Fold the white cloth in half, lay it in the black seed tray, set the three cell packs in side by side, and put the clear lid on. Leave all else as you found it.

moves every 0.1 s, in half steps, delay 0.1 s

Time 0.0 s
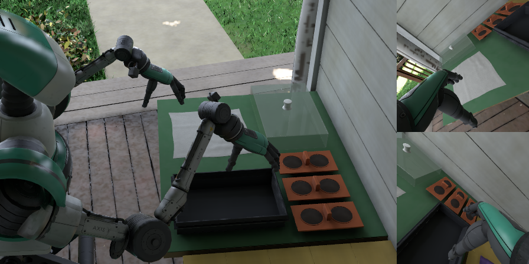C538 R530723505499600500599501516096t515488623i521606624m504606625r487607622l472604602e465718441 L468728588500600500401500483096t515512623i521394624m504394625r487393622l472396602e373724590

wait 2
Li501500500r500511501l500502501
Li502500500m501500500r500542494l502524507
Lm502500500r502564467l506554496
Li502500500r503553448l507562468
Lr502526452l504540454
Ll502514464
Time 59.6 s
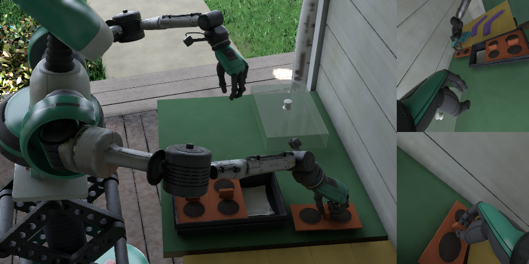C538 R581750489500600500600500507008t515533625i521556623m505555620r490540566l478539559e489672444 L519713577500600500437500577026t515473624i524433625m506433625r490460566l479461559e439689641

R500430500
R497418500500496500500
R482426505500482500500
R467448511500466500500e479480466
R454472516500454500500e478492462
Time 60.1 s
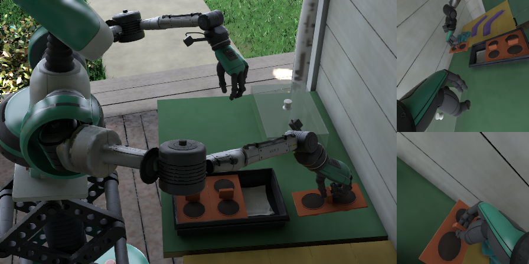C538 R579732490500600500599500516007t515532625i521555622m505554619r490540566l478539559e485666438 L519713577500600500437500577026t515473624i524433625m506433625r490460566l479461559e438688641

R449490519500448500500e478504462
R446500519500446500500e481514464
R448500521500444500500e481512470
R448500521500444503500
R448498521500444503500
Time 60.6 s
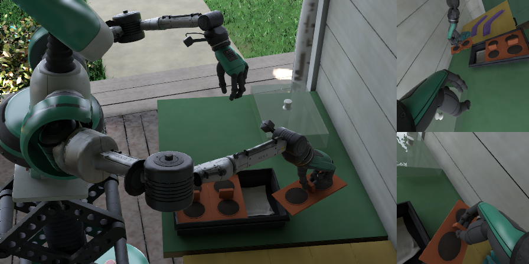C538 R565730496501600499579500561007t515532625i521555622m505554619r490540566l478539559e480668429 L519713577500600500437500577026t515473624i524433625m506433625r490460566l479461559e438688641

R445504518500446503500
R446500519500446500500
R448500521500444500500
R448502521502444501500
R446502519500446503500e503508503
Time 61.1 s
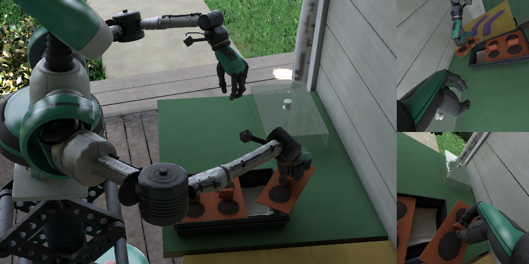C538 R551730501501600500538500592007t515532625i521555622m505554619r490540566l478539559e479673427 L519713577500600500437500577026t515473624i524433625m506433625r490460566l479461559e438688641

R446504519499446502500e506502508
R450520520499448502500
R457538516502456501500
R474546509502474501500
R492538503500490500500
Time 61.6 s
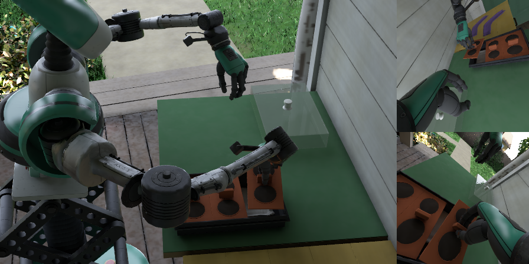C538 R538736505500600500494500600007t515532625i521555622m505554619r490540566l478539559e480676428 L519713577500600500437500577026t515473624i524433625m506433625r490460566l479461559e438688641

R499522502
hold
hold
hold
hold
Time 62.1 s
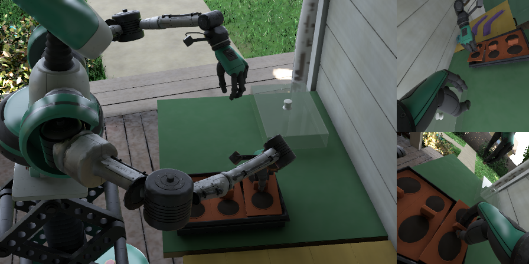C538 R537740506500600500492500600007t515532625i521555622m505554619r490540566l478539559e480678429 L519713577500600500437500577026t515473624i524433625m506433625r490460566l479461559e438688641

R499502502492496503500
R499504504485492505500
R499506507482492505500
R499506507483492504500
R499512504489496504500
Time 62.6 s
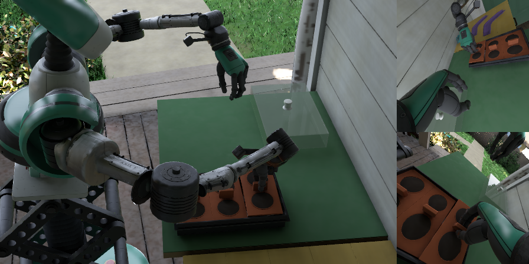C538 R537741507497599487485513598007t515532625i521555622m505554619r490540566l478539559e484676435 L519713577500600500437500577026t515473624i524433625m506433625r490460566l479461559e438688641

R500516500
R503514500500500500500
R506508500
R507504501
R509502502e505494507
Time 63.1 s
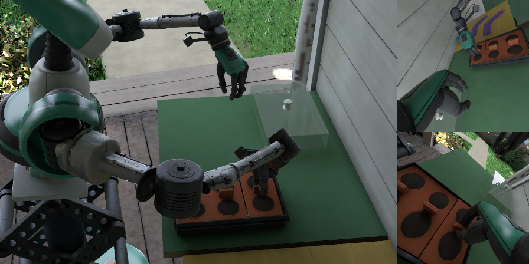C538 R538745507496599486485513598007t515532625i521555622m505554619r490540566l478539559e485678437 L519713577500600500437500577026t515473624i524433625m506433625r490460566l479461559e438688641

R506504502
R503508500
R500506500
hold
hold
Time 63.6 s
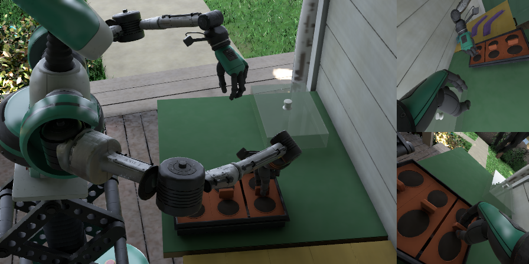C538 R539746507496599486485513598007t515532625i521555622m505554619r490540566l478539559e486677438 L519713577500600500437500577026t515473624i524433625m506433625r490460566l479461559e438688641

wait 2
Rt500502499i500498499m500498499 L519504511500486500500t500506500i500494500m500494500
Rt500501500i500501500m500500501 L541510523500472500500t500509500i500491500m500491500
Rt500499500m500501500 L560516531500460500500
Rt500499500i500502500m500502500 L572520539500450500500
Rt500498500i500503501m500503500 L578522544500446500500
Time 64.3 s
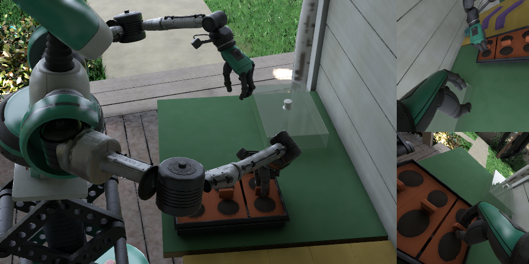C538 R539746507496599486485513598010t515530626i521556622m505555619r490540566l478539559e486677438 L529716583499600500421500561042t515481624i524424626m506424625r490460566l479461559e441689639

R498496499t500498499i500503500m500503500 L580522546501446498500
R498476499t500493499i501508502m500508503 L581520544501446496500
R498452499t500495499i502508502m501509504 L581520544500446497500
R498432493500502500500t500497500m501507505 L581522544501446498500e541490462
R495422482500506500500i502503501m501504503 L581520544501444498500
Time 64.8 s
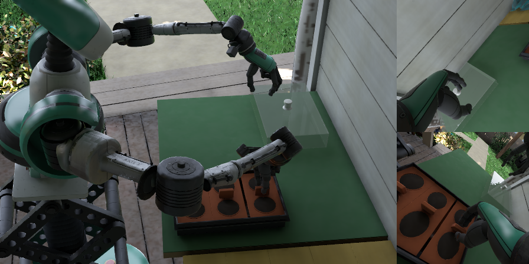C538 R538737506496599486486513598026t515524624i522565625m505565623r490540566l478539559e485674436 L553723596499600499401499510044t515482624i524424626m506424625r490460566l479461559e451688631

R485426453503518500500t500501500i501502501m501502502e463468449 L579518543503446497500
R475438422504530498500m500502501 L574518540503450497500
R466454402507538498500 L560512531501458498500
R462466392507542498500m500501500 L544510523501468498500
R461470389505542497500 L524504513503482497500
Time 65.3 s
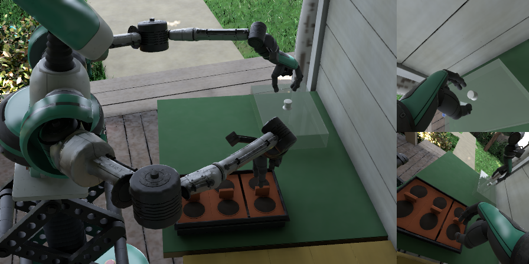C538 R532722485495600492514509599027t515525624i523567626m506568625r490540566l478539559e467671416 L570728606499600499405499469044t515482624i524424626m506424625r490460566l479461559e463685614

R461470389505542497500 L508500507
R460470391504542495500
R462470392504542495500
R465472397504540495500 L498500499500500500500
R468476406503536497500e414528483
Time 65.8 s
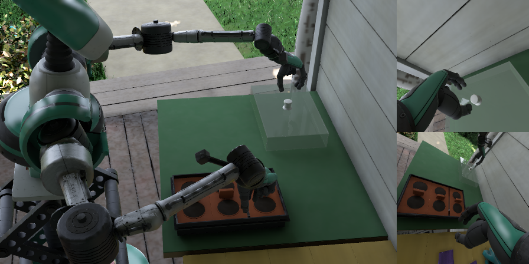C538 R523715459498600498548503588027t515525624i523567626m506568625r490540566l478539559e438677401 L571728607500600500406500466044t515482624i524424626m506424625r490460566l479461559e464685614

R474482427501528498500e437524493
R482486450501520498500e457520497 L502498501
R493490475
hold
hold
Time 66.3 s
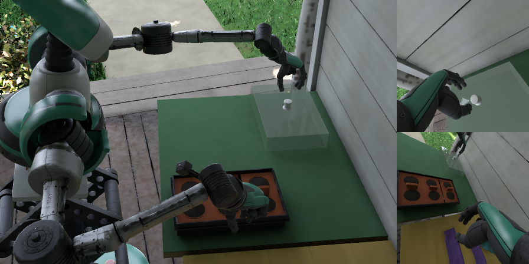C538 R518711445500600500564500577027t515525624i523567626m506568625r490540566l478539559e428682400 L571728607500600500406500466044t515482624i524424626m506424625r490460566l479461559e464685613

hold
hold
hold
hold
L498520499
L498544499
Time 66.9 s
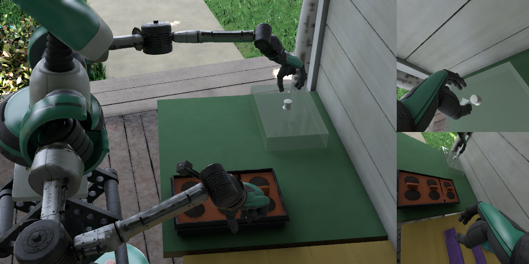C538 R518711445500600500564501577027t515525624i523567626m506568625r490540566l478539559e428681400 L571728607500600500406500466044t515482624i524424626m506424625r490460566l479461559e464686613

L498558499
L498558499
L498548499
R498500499 L500536500
L500520500
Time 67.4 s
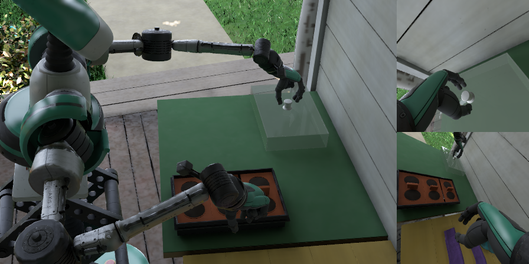C538 R518711445499600500564501577027t515525624i523567626m506568625r490540566l478539559e428682400 L571742606500600500406500466044t515482624i524424626m506424625r490460566l479461559e463692612

hold
hold
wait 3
L497498500
hold
L500498500
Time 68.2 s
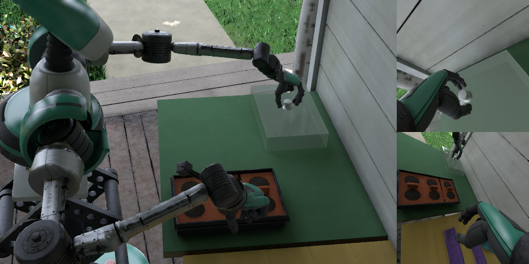C538 R518711445499600500564501577027t515525624i523567626m506568625r490540566l478539559e428682400 L571744606500600500406500466044t515482624i524424626m506424625r490460566l479461559e463692612

hold
L500498500
Lt501493501i498503501m498503501
Li499506499m498506498
Lt501492500i500506499m498506498
Lt501491500i500507499m499506498
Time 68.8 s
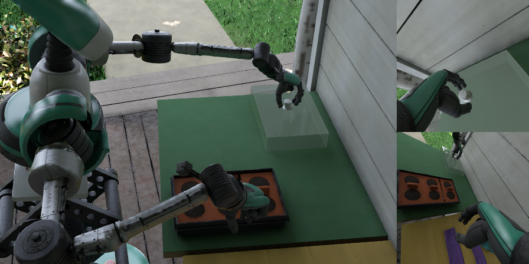C538 R518711445500600500564501577027t515525624i523567626m506568625r490540566l478539559e428682400 L571743606500600500406500466034t516477625i522428625m505428625r490460566l479461559e463692612

Li500506499m499506498
Li499506499m500506498
Li499506499m500506498
Lt500497499i499506498m500506497
Li500506498m500506497
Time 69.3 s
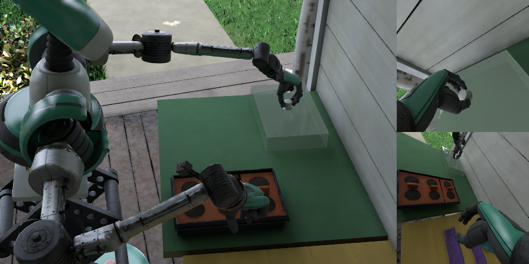C538 R518711445500600500564501577027t515525624i523567626m506568625r490540566l478539559e428682400 L571744606500600500406500466020t516471625i522436624m504435622r490460566l479461559e463692612

Lt499496499m500506497
Lt499494499i500504499m501506497
Lt499492498
Lt499491498
L496486499t499489498
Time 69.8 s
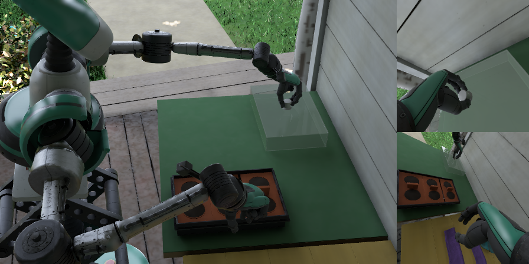C538 R518711445499600500564501577027t515525624i523567626m506568625r490540566l478539559e428682400 L571744606500600500406500466017t516471625i522439623m504438620r490460566l479461559e463692612

L490464499
L484440500e492474527
L479418497
L471412488500506500500
L462418467500514500500
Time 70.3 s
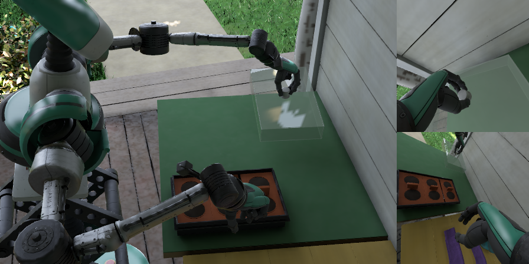C538 R518711445499600500564501577027t515525624i523567626m506568625r490540566l478539559e428681400 L565725604501600500405501469016t515470625i522438623m504438620r490460566l479461559e460686620

L452440439500526500500
L446468413500538500500
L441492398500546500500e482508524
L439500391501550498500e488508516
L440500389501550498500e492510509
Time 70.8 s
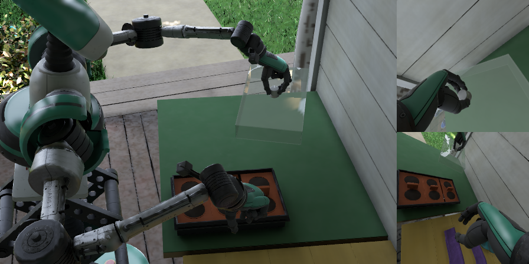C538 R518711445499600500564501577027t515525624i523567626m506568625r490540566l478539559e428682400 L551719579503600501400503507016t515470625i522438623m504438620r490460566l479461559e455687627

L440500389500550497500e496512502
L440500389498552499500e501512496
L439500391498552499500e506510490
L440502389498550499500e512510484
L442500391500550497500e514508478
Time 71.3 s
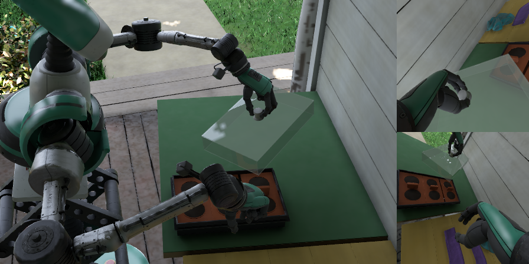C538 R518711445499600500564501577027t515525624i523567626m506568625r490540566l478539559e428682400 L535719550505600499414505551016t515470625i522438623m504438620r490460566l479461559e456689625

L440500392500550497500
L440498392497548497500
L440500392496548499500
L442498393497550497500
L444498397498548499500
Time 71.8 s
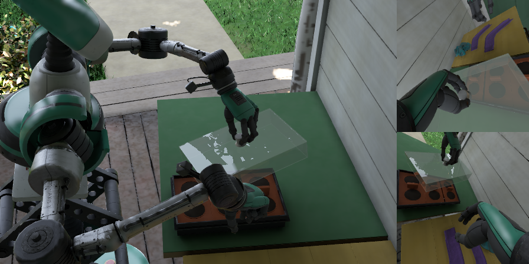C538 R518711445499600499564501577027t515525624i523567626m506568625r490540566l478539559e428682400 L521719523507600495443508581016t515470625i522438623m504438620r490460566l479461559e461692616

L448500404498542499500
L460508428498532499500e517504459
L476520458498520499500e508506478
L489520482497510500500
hold
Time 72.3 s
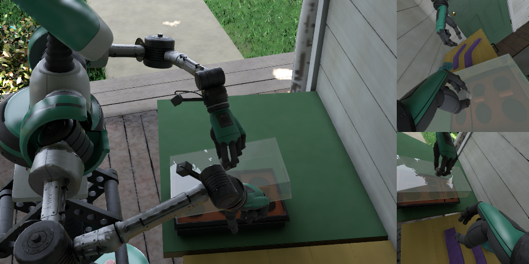C538 R518711445500600500564501577027t515525624i523567626m506568625r490540566l478539559e428682400 L512722506506600492466509594016t515469625i522438623m504438620r490460566l479461559e465694606

hold
hold
L500500500
hold
hold
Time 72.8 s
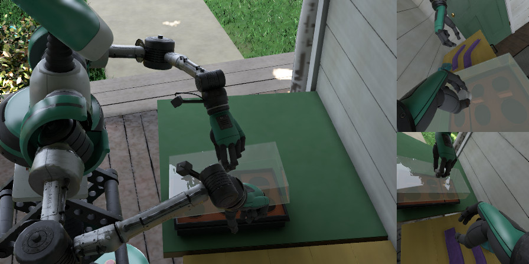C538 R518711445500600500564501577027t515525624i523567626m506568625r490540566l478539559e428682400 L512723506506600492466509593016t515469625i522438623m504438621r490460566l479461559e465694607

hold
L500500500500498503500
L502502501502494507500
L503504503501492508500
L502506504501494508500
L500514503500496506500
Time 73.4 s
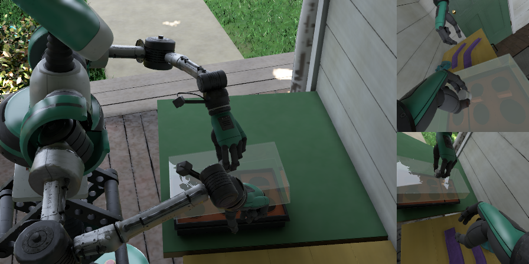C538 R518711445500600500564501577027t515525624i523567626m506568625r490540566l478539559e428682400 L512724506501600493461507592016t515469625i522438623m504438620r490460566l479461559e465695606

L500518500
L504514495
L508506494
L507502492
L507504492502500501500
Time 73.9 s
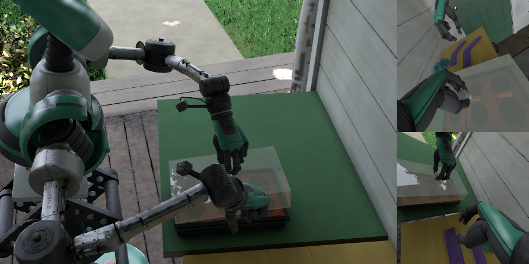C538 R518711445500600500564501577027t515525624i523567626m506568625r490540566l478539559e428682400 L513727506499600493460506592016t515469625i522438623m504438620r490460566l479461559e466696604

L507510492505500504500
L505518494508500507500
L505522494509500508500
L504520495509500505500
L503512497
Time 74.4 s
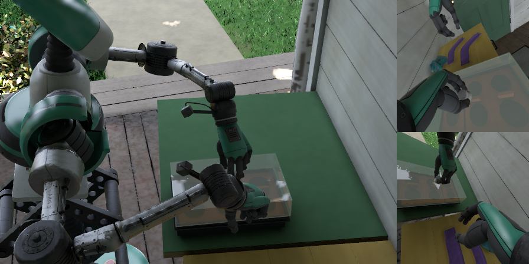C538 R518711445500600500564501577027t515525624i523567626m506568625r490540566l478539559e428682400 L515732504494600499460499592016t515469625i522438623m504438620r490460566l479461559e467696599

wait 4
Lt499500500i500502500m500503499
Lt500499500i500500501m500501500
Lt500501500i500499500m500499500
Lt500501500i500498500m500498500
Lt500502500i500497500m500497500
Lt500503500i500497500m500497500
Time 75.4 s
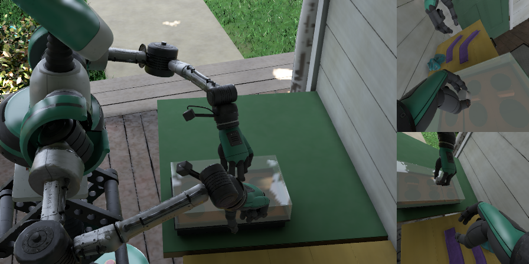C538 R518711445500600500564501577027t515525624i523567626m506568625r490540566l478539559e428682400 L515733504494600500460498592020t515471625i522437624m504437621r490460566l479461559e467696598

Lt500511499i500489501m500489502
Lt500512499i501487501m501486503
Lm502488503
Li501496501m502494503
Lt500501500i500499501m501500502
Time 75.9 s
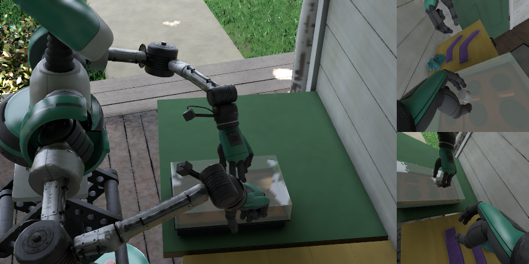C538 R518711445500600500564501577027t515525624i523567626m506568625r490540566l478539559e428682400 L515733504494600500460498592046t515483624i523423625m506422624r490460566l479461559e467696598

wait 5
L500498500
hold
hold
hold
L500484500
L499462502
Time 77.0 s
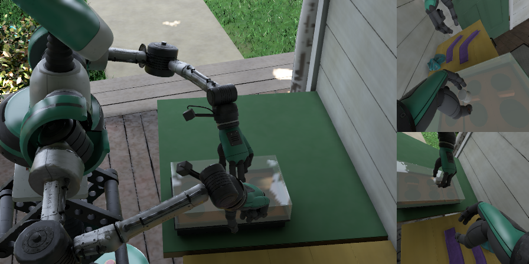C538 R518711445499600500564501577027t515525624i523567626m506568625r490540566l478539559e428682400 L515730504494600500460498592046t515484625i523423626m506423625r490460566l479461559e468695598

L495442514500498500500
L491430540500492500500
L486432570501488498500e484468563
L481446595500484497500e472476584
L479456606500482497500e460484595
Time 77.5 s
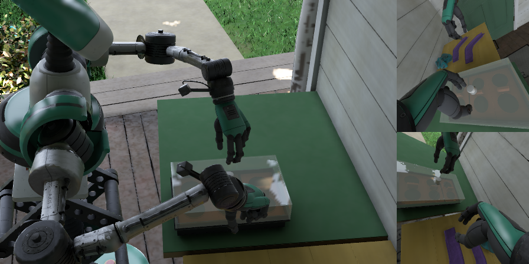C538 R518711445500600500564501577027t515525624i523567626m506568625r490540566l478539559e428681400 L512715518496600500453498588046t515484625i523423626m506423625r490460566l479461559e464688611

L478462611500480497500
L477462608501480498500
L479464603501482498500
L483470589501484498500
L487476566501488498500
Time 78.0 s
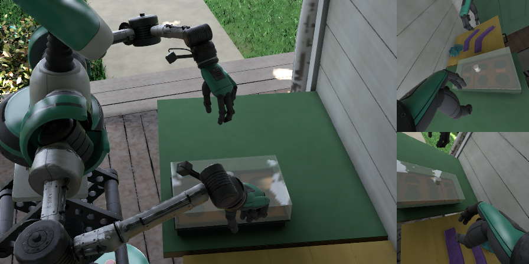C538 R518711445500600500564501577027t515525624i523567626m506568625r490540566l478539559e428682400 L506705547500600499437500578046t515484625i523423626m506423625r490460566l479461559e450686632

L491486540501494498500
L497494519
hold
L501500498
hold
